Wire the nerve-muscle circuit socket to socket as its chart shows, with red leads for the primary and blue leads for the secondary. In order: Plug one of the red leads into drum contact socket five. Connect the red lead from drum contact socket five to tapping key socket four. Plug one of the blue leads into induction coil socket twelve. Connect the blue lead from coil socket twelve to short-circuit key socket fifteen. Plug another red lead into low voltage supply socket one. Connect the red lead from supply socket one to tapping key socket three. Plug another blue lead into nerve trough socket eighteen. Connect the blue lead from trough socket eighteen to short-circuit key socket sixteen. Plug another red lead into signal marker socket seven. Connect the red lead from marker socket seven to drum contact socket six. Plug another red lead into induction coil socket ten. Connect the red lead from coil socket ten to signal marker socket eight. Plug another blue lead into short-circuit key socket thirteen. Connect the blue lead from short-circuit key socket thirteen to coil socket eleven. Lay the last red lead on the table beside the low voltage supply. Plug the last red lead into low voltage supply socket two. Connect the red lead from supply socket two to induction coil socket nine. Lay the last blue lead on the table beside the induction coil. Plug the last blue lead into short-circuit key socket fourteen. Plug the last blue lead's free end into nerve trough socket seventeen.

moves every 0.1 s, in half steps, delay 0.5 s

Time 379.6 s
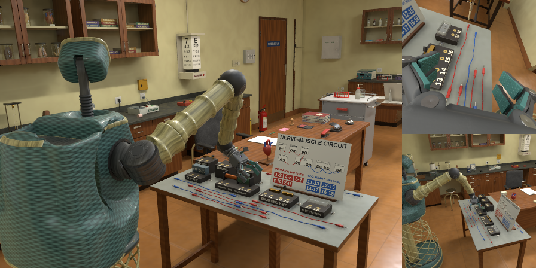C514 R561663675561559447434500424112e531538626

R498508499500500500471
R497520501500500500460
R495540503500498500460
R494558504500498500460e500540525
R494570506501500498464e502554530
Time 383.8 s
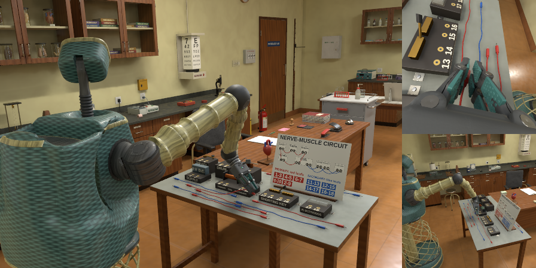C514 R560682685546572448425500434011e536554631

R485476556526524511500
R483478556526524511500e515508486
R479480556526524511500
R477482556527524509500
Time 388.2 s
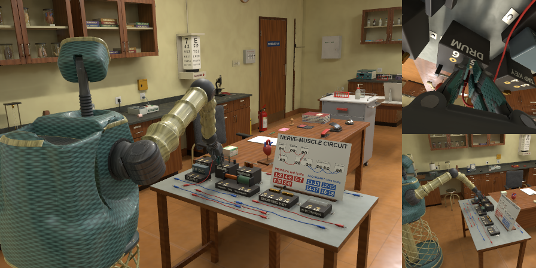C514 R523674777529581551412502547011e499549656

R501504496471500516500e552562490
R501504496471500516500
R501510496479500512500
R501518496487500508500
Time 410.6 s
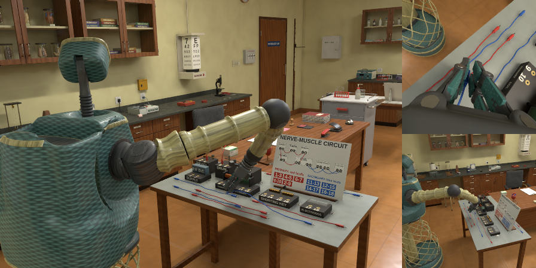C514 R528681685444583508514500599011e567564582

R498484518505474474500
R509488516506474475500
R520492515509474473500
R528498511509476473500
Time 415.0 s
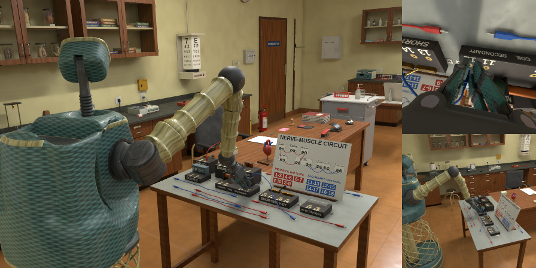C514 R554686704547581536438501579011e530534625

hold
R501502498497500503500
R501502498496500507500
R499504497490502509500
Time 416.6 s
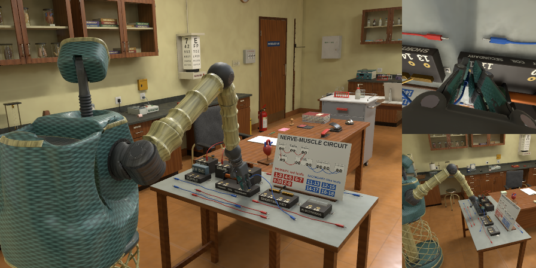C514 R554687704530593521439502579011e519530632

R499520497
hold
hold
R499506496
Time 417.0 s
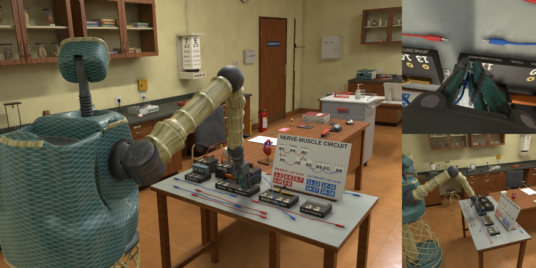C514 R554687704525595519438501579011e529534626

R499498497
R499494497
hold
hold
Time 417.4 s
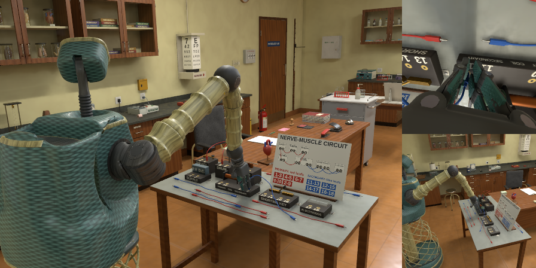C514 R554688704527594520438501579010e526534628

R499496497500500500511
hold
hold
hold
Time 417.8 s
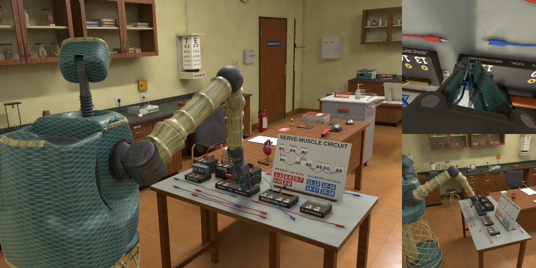C514 R554688704525595518438501578010e528534627

R496496499
R493488496
R490476492500498500500
R487462489499496502500
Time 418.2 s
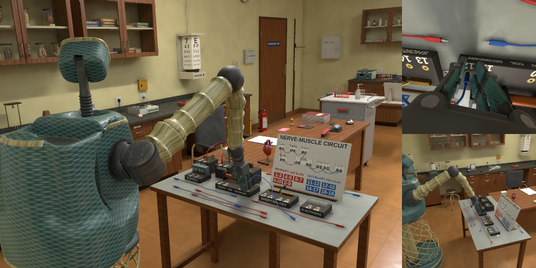C514 R554688704525595518438501578022e529534626

R484448484499488504500
R482438479496480507500e548476421
R484430478493472508500e564488405
R488426479490468509500e565498402
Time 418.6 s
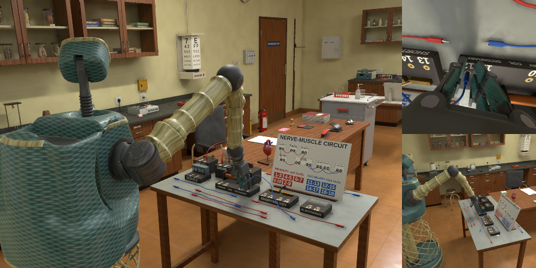C514 R553686703525595518438501578022e528533625

R490430480488466511500e560508410
R495440477486466510500e553514423
R508458471484468509500e549524436
R524480462482468509500e546532446
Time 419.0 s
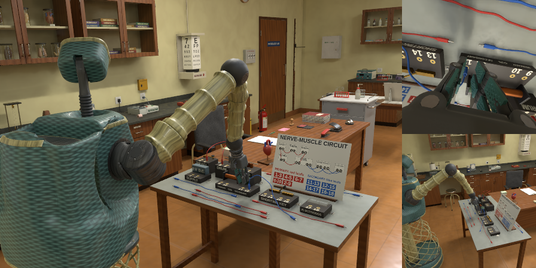C514 R549674699520596519429501571022e532526615

R539500452480468508500e543538455
R550514447480470508500e539542465
R553522444478470508500e532540475
R552524446477470505500e523536487
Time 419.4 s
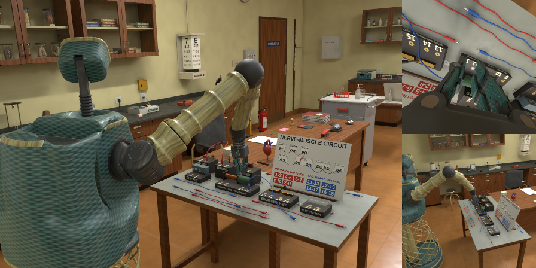C514 R548660695509599514414500551022e545527595

R551524448475472504500e518532498
R552524446473474504500e511524506
R552524446472474501500e506522513
R551524448473474499500e504520520
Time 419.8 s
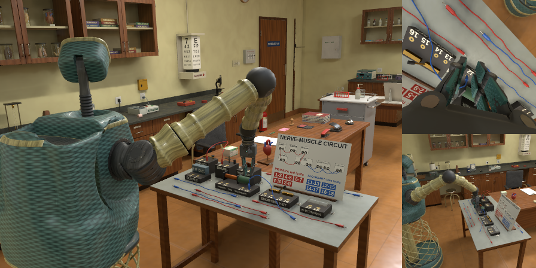C514 R557661684501600501404500529022e554534585

R549524449471476499500e499518527
R549524449470478496500e495516532
R548524451468478495500e494518538
R548524451468478494500e492516544
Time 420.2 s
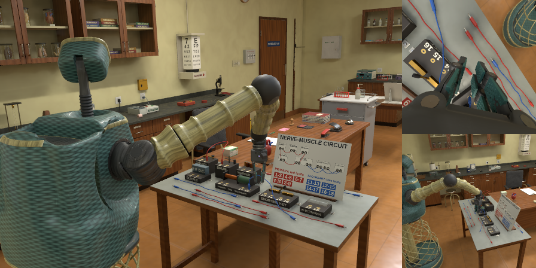C514 R568666672498598482400500508022e558541583

R548524453468480494500e489516545
R543526453467482491500e488520549
R543524455468482489505e485520550
R543524455466484488500e485524552
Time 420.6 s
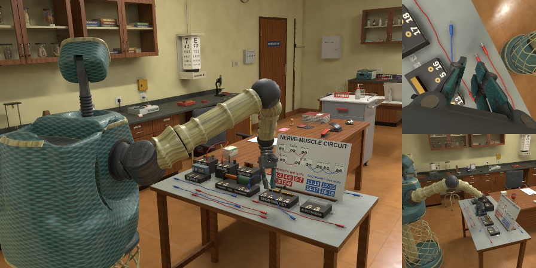C514 R579671660504592462400500490022e559545587

R540528457468486487514e485528552
R535532459470486488500e487534551
R529534465476488490500
R520534477484492492500
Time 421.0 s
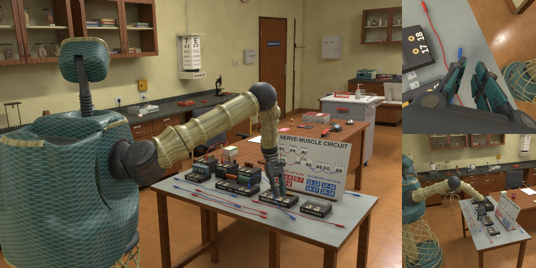C514 R590677650514580442403500475022e557549596

R511530485491496495500
R504520493
R501512496
hold
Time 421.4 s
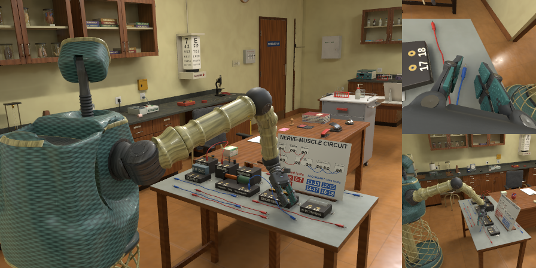C514 R598683640526564428406500465036e554555606

hold
hold
hold
R497504497498500499492
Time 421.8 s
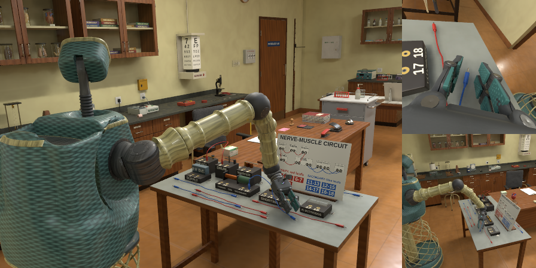C514 R601689637530559425407500463036e554561611

R498510493498500499482
R499518491
R499522491e505514497
R497520495e504516499
R496516499e503516505
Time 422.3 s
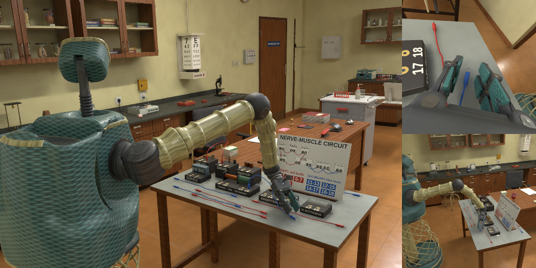C514 R601689637530559425407500463036e554561611

R497512501
R498506499
R498506499
R500506500500500500482
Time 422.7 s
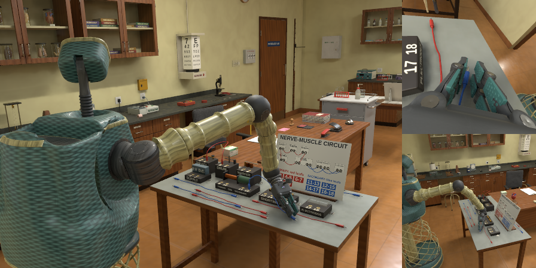C514 R601694635530558425407500463018e554564612

hold
hold
hold
hold
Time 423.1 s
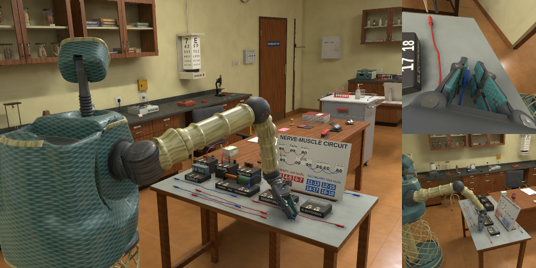C514 R600695635530558425407500463018e554566612

R500500500
R500490500
R501476503504502501500
R499462504508504503500
R497460508511506504500e510468465
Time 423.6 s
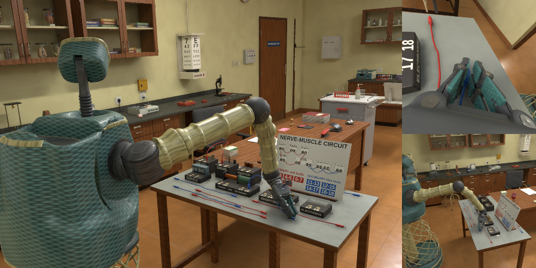C514 R600695635530558424407500463011e554566613

R499466510517510506500e518474453
R499474515523514508500
R498480518528516510500
R494482517531518508500
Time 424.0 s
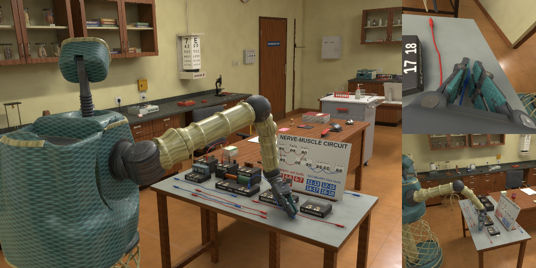C514 R601692636529560425407500464010e554564611

R492482518532518506500
R494482519532518506500
R494484519532518506500
R494484519532516505500e522496429
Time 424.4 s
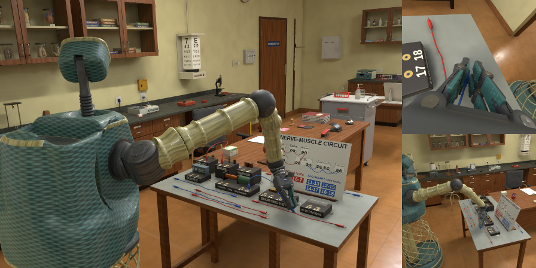C514 R600686639520571433404501472010e557557602

R492484518532516505500
R492484518531518502500
R491484520532518500500
R489486520532516500500
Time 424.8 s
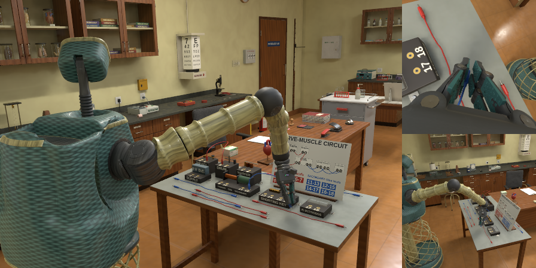C514 R599682643508586450401501485010e561554589

R489486520534516501500
R491488520532518498500e511506430
R491488520533518496500
R489488521531518496500
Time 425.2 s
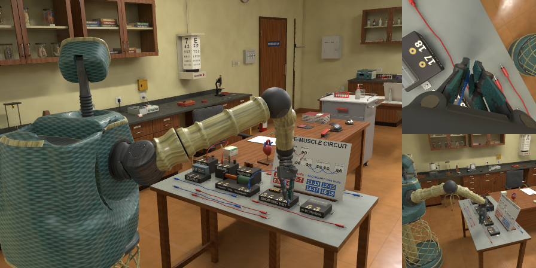C514 R597679647501596471400501498011e565552574

R489488521531516496500
R488488523532516494500
R490488524532518492500
R491490527530518491500e499496466
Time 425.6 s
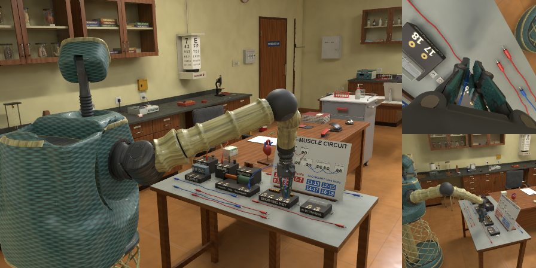C514 R595677652500600495401501512011e568552560

R493492527530516491500
R495494528531516489500
R497494528530516487500
R496498530527516488500e496486513
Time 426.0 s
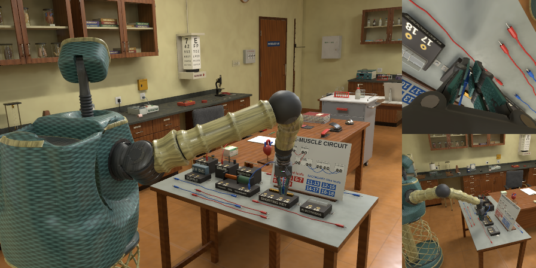C514 R593674657505598518403501525011e568552549

R498502531525514489500
R504508527518510491500
R506512521513508494500
R505512516
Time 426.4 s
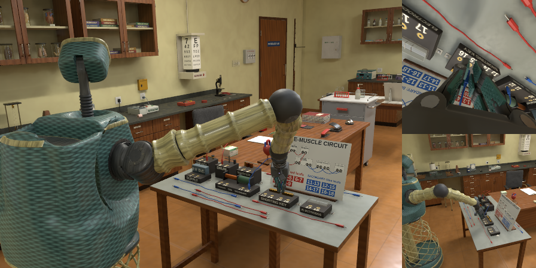C514 R592673663516591539407501537011e567550544

R502508511
R501504504501500498500
hold
hold
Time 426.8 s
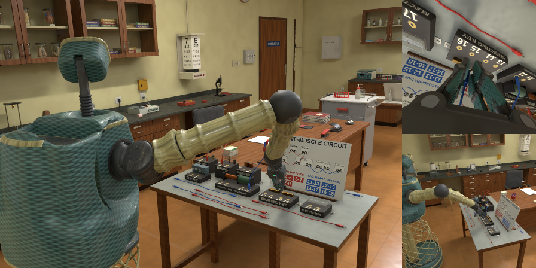C514 R592674669526583550411500545010e568551546

R500498500
hold
hold
R497498501
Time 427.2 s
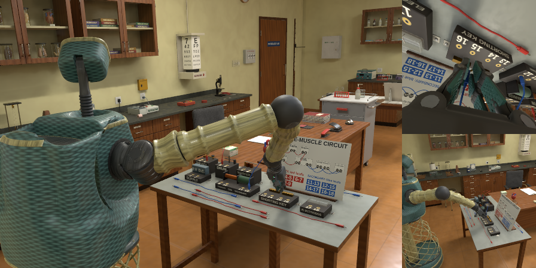C514 R593676671528581551412501547010e570556546

R497498501
hold
hold
R498506499
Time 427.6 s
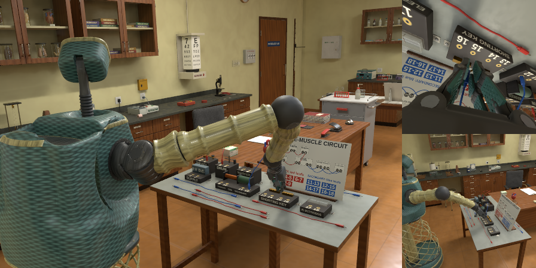C514 R593676671528581552412501547010e570556546

R497514501
R499524504
R499530504499500502500
R497528501
R496524499
R498518499
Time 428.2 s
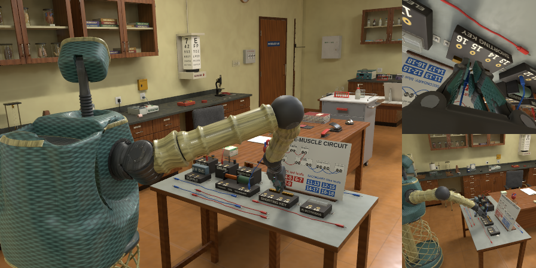C514 R593676671528581551412501547010e570556546

R498514499
R497510501
R498510499
R498508499
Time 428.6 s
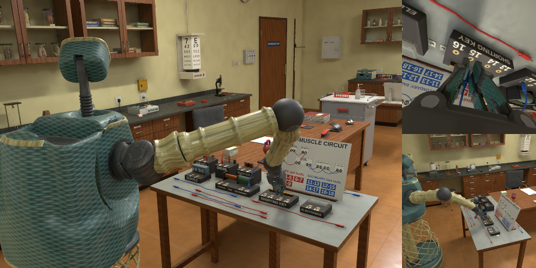C514 R593682672527582551412500547010e571559549

R498506499497500501500
R497506501492500506500
R497504501487500508500e478442564
R496502501482500509500
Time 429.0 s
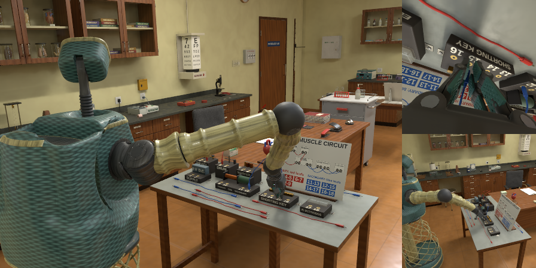C514 R592686672527582551412500547010e571562549

R494502498480500508500
R496500499480500510500
R496500499482500511500
R496500501482500509500
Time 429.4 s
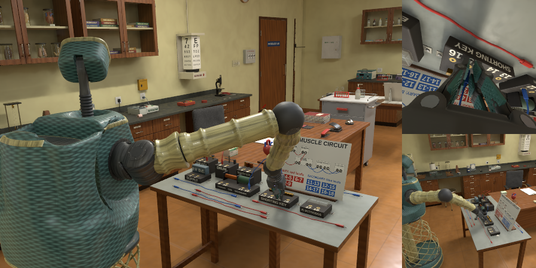C514 R592687672526583550412499547010e571561552

R496502499482498509500
R498504499484498509500
R496508499487500508500
R496516499
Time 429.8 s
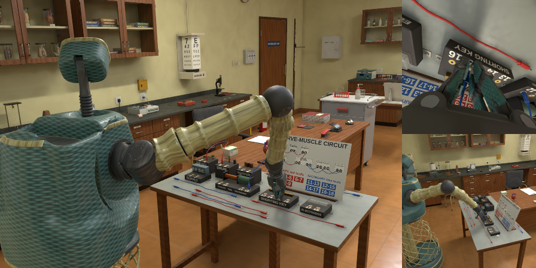C514 R593687671520590539412500547011e565549567

R496522499
R496524499499498502500
R496524499
R496520499
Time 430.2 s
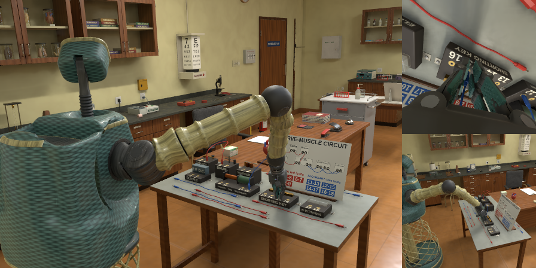C514 R593687672515595528412500547011e565550570

hold
hold
R496506499
R496496499
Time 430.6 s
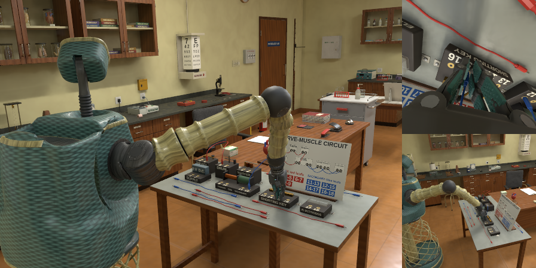C514 R593688672515595527412501547011e565551571

R496492499
hold
hold
R496494501500500500511
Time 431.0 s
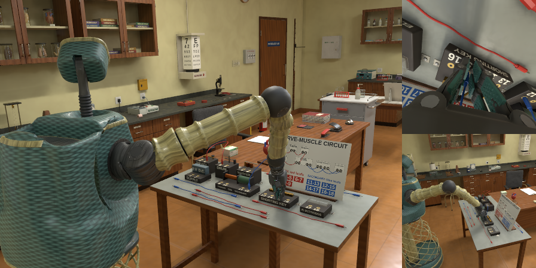C514 R593688672515595528412500547010e565551571

hold
hold
hold
R499496497
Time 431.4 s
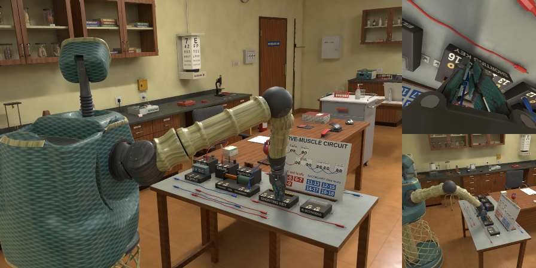C514 R593688672513596526411500546011e566551570

R496490494
R492476491500502500500
R488462485500506500500e496478475
R485448482497514501500e490466473
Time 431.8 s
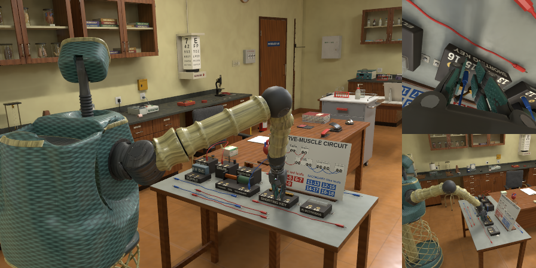C514 R592688672514596526412500547022e565551570

R483440482495522503500
R482432485492528504500
R479428487491534508500
R479432489491536508500e478454497
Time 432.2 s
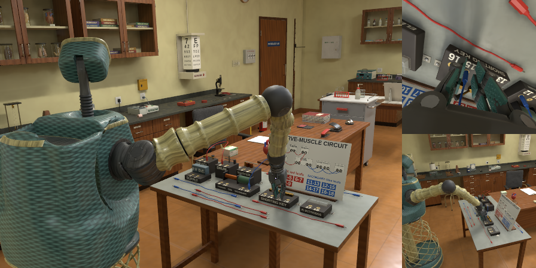C514 R592685670513596526412500547022e565549568

R478438490491536508500
R472450501490534509500
R459462516490534511500
R446478528492536512500e476478547
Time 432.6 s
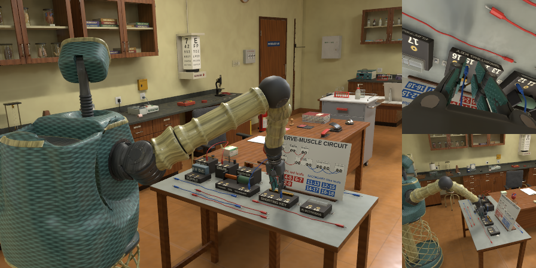C514 R589673666515597521420500560022e561539564

R436492540492536512500e478486558
R433502543494534513500e481494563
R432508545495532515500e482500559
R431512542494532517500e486508554
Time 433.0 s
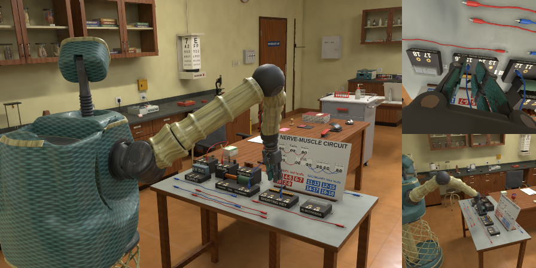C514 R584659665514598512439499579022e556530565

R430512544496534518500e492514550
R432514545498534518500e495516547
R433516543498532518500e497520541
R433518543500530519500e500524536
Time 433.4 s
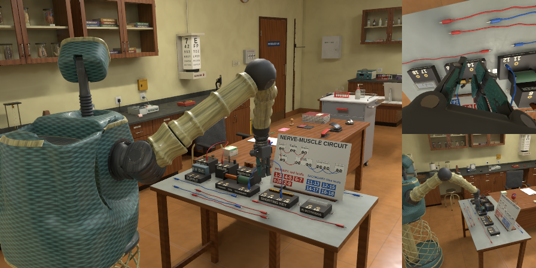C514 R571657672507600503462500593022e551526577

R432518545501530522500e504528531
R432518545503530522500e506530525
R433518543503530522500e508532520
R433516543504528525500
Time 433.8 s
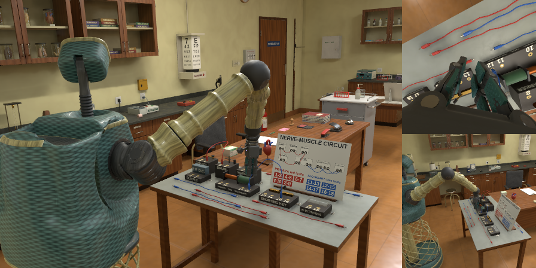C514 R556660682494600500487500599022e549528588

R433516543506528525500
R433518541509528524500
R431518542511526525500e522544503
R431520542512526527500
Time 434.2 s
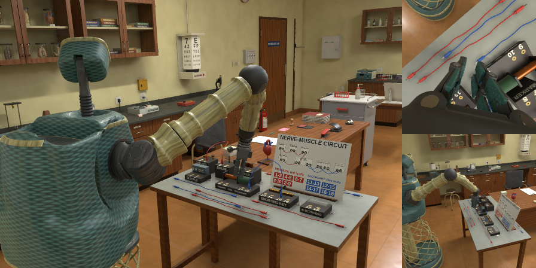C514 R541664692480598502510500599022e548533596

R432520540514526528500
R434520539514524526500
R432520538517522525500
R432522538519522525506e536582487
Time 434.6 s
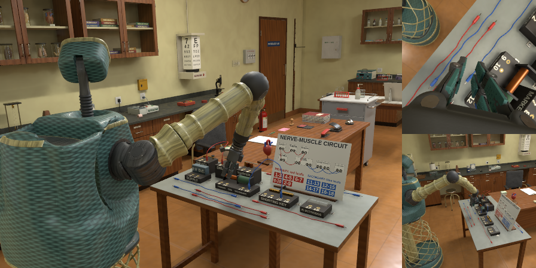C514 R526668701465593512532500595022e550540600

R435526537520522528500
R440532533521520526510
R446538528520516522500
R458540524516512516500
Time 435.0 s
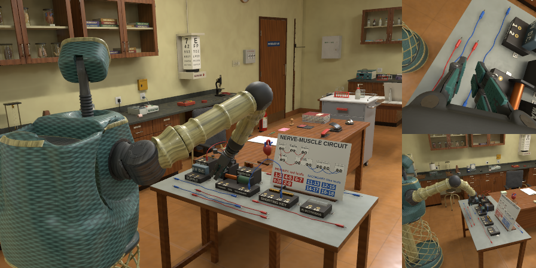C514 R511673711451583527549501587022e555550602

R471542516511508512500
R484536509
R495526503504502501500
R499514502
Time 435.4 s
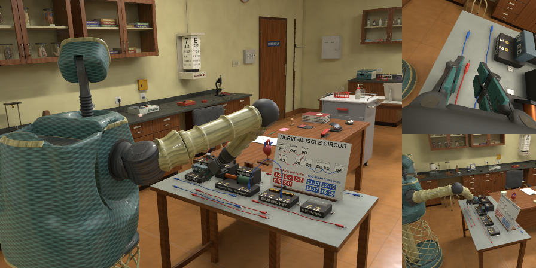C514 R497679719442568545562500579035e561569601

hold
hold
hold
hold
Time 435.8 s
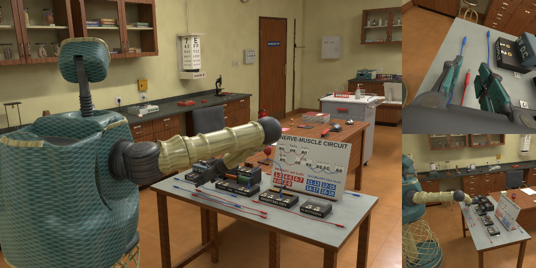C514 R489688723439560553566501575036e564586601

hold
hold
R500500500
hold
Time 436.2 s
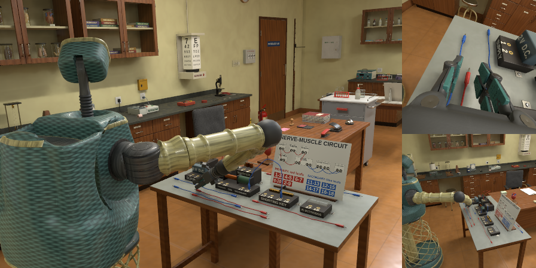C514 R489690723440559554567500574036e564588601

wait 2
R499506504500500500493
R497514508500502500482
R496520511
R496524511
R496524507
R497518503
R498512499
R500508500
